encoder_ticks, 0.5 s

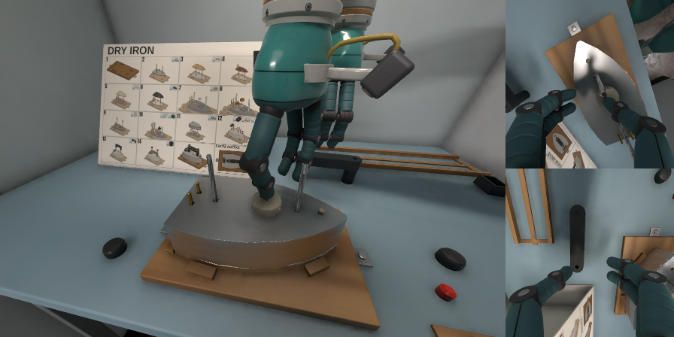R joints 112 60 -106 101 -74 66 72, 476 -180 117, 0 1 -100, -97 25 0, 49, tips 0 -33 145, 12 32 147, -12 33 147. L joints 107 24 -87 98 -84 77 -133, 366 -71 102, 0 1 -100, -67 74 1, 39, tips 0 29 145, 12 -27 146, -12 -28 147. Torso joints 472. Base. Head -8 32. Camera 196 -12 225, 84 -12 -53, -14 -99 0
3319,2728,847,3195,1208,2800,2863,49,0,-33,145,12,32,147,-12,33,147,3269,2325,1062,3166,1090,2926,535,39,0,29,145,12,-27,146,-12,-28,147,472,0,0,2048,1957,2411

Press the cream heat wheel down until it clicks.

3319,2728,847,3192,1209,2801,2861,49,0,-34,145,12,32,147,-12,32,146,3261,2322,1055,3163,1081,2919,534,40,0,30,146,12,-28,146,-12,-28,147,472,0,0,2048,1956,2410
